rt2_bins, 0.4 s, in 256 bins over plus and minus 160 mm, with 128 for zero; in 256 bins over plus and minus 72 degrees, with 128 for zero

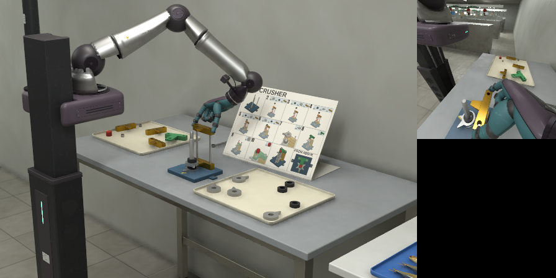R 376 -249 169, -54 2 -84, 3 100 1, 63, tips 15 -5 124, 15 102 125, 7 45 63, -10 43 56, -22 42 51. Base. Camera -1142 -1862 813, 66 69 -30, 72 -69 0

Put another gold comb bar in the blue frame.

0 128 128 95 128 128 128 127 128 128 128 128 128 128 128 128 128 128 128 128 128 128 128 128 128 128
